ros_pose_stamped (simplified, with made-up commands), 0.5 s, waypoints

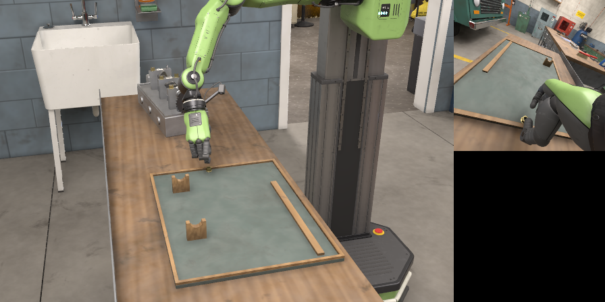R 354 -626 905, -2 18 -98, 97 -23 -6, 13, tips 17 27 106, 17 67 107, 6 44 74, -10 40 66. Base. Camera 1665 -862 1562, -88 19 -43, 22 98 -1
pose: {position: {x: 0.3538, y: -0.6264, z: 0.9046}, orientation: {x: -0.782, y: -0.617, z: -0.046, w: 0.077}}
gripper: {position: 0.0129}
thumb: {thumb_x: 0.0168, thumb_y: 0.0273, thumb_z: 0.1061}
index: {index_x: 0.0173, index_y: 0.0668, index_z: 0.1075}
middle: {middle_x: 0.0061, middle_y: 0.0437, middle_z: 0.0739}
ring: {ring_x: -0.0098, ring_y: 0.0402, ring_z: 0.0663}
base: {forward: 0.0000, left: 0.0000, turn_left: 0.000}

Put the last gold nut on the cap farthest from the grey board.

pose: {position: {x: 0.3539, y: -0.6273, z: 0.8712}, orientation: {x: -0.814, y: -0.581, z: -0.001, w: 0.002}}
gripper: {position: 0.0131}
thumb: {thumb_x: 0.0169, thumb_y: 0.0271, thumb_z: 0.1062}
index: {index_x: 0.0168, index_y: 0.0669, index_z: 0.1075}
middle: {middle_x: 0.0060, middle_y: 0.0437, middle_z: 0.0740}
ring: {ring_x: -0.0098, ring_y: 0.0402, ring_z: 0.0664}
